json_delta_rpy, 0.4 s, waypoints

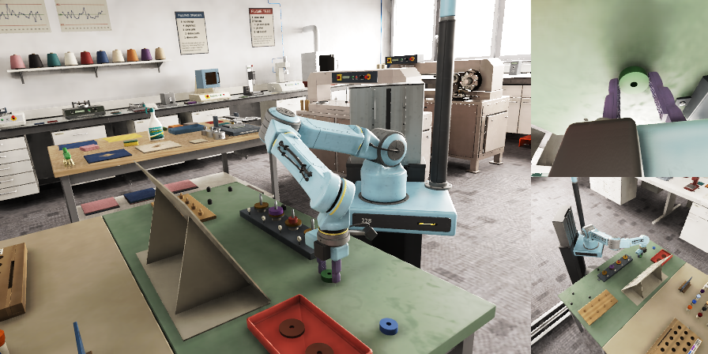R 589 -91 16, 0 0 -100, -64 -77 0, 36. Base. Camera 1317 25 481, -90 -32 -29, -31 95 -8

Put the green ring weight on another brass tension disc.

{"arm": {"position": {"x": -7.4, "y": -3.5, "z": 21.5}, "rotation": {"roll": -0.1, "pitch": 0.0, "yaw": 0.0}, "grip": 0.37}, "base": {"forward": -0.1, "left": -0.1, "turn_left": 0.0}}
